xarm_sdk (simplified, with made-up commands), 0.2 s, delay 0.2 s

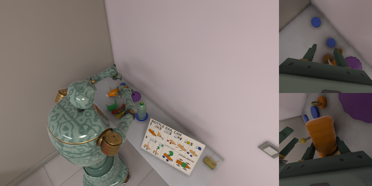R 543 250 64, 20 75 -63, -23 -59 -78, 64. L 610 334 131, 39 22 -89, 47 -88 -1, 58. Base. Camera -78 -582 1230, 48 43 -76, 67 -75 0
right.set_servo_cartesian([543.1, 249.7, 63.7, -129.1, 2.9, -17.4])
right.set_gripper_position(497)
left.set_servo_cartesian([610.1, 334.0, 131.0, -179.2, -26.8, 27.8])
left.set_gripper_position(447)
base.move(0.0, 0.0, 0.0)

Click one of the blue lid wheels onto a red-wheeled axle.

right.set_servo_cartesian([543.1, 249.8, 63.2, -129.2, 2.9, -17.4])
right.set_gripper_position(477)
left.set_servo_cartesian([654.6, 418.8, 78.3, -179.3, -35.4, 33.0])
left.set_gripper_position(524)
base.move(0.1, -0.2, 0.0)
